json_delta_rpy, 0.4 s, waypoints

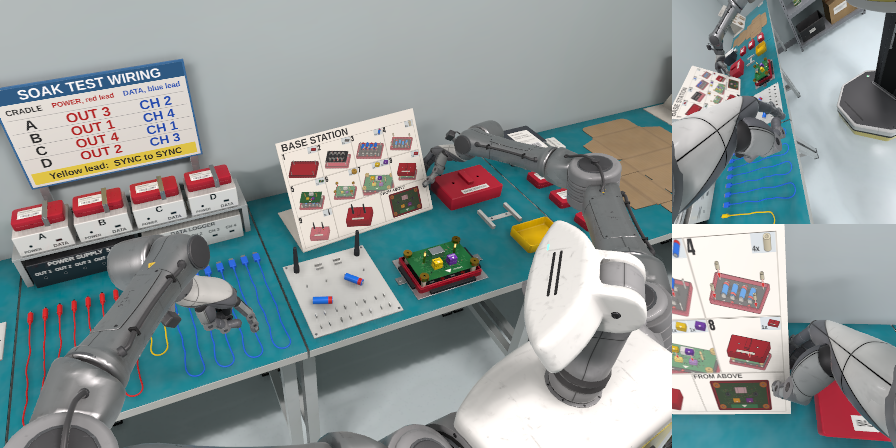R 834 -441 84, 8 57 -82, 91 -38 -17, 27, tips 15 30 133, 25 73 135, 7 73 135, -11 44 70. L 512 321 231, 0 14 -99, -6 99 14, 0, tips 27 -85 102, 31 -119 131, 6 -44 70, -11 -41 63. Base. Camera -113 455 998, 65 -40 -65, -54 -84 -1

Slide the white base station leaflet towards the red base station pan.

{"right": {"position": {"x": 0.9, "y": 5.6, "z": -1.4}, "rotation": {"roll": 0.0, "pitch": 0.0, "yaw": 0.1}, "grip": 0.33, "thumb": {"thumb_x": -1.0, "thumb_y": -4.4, "thumb_z": 0.7}, "index": {"index_x": 0.6, "index_y": 3.2, "index_z": 0.5}, "middle": {"middle_x": 0.0, "middle_y": 3.4, "middle_z": 0.8}, "ring": {"ring_x": 0.0, "ring_y": -0.8, "ring_z": 1.3}}, "left": {"position": {"x": 0.1, "y": -0.4, "z": 0.1}, "rotation": {"roll": -0.3, "pitch": 0.4, "yaw": -0.1}, "thumb": {"thumb_x": 0.1, "thumb_y": -0.2, "thumb_z": 0.4}, "index": {"index_x": 0.0, "index_y": -0.2, "index_z": -0.1}, "middle": {"middle_x": 0.7, "middle_y": 0.3, "middle_z": -0.7}, "ring": {"ring_x": 0.1, "ring_y": 0.8, "ring_z": 0.7}}, "base": {"forward": 0.0, "left": 0.3, "turn_left": 0.0}}
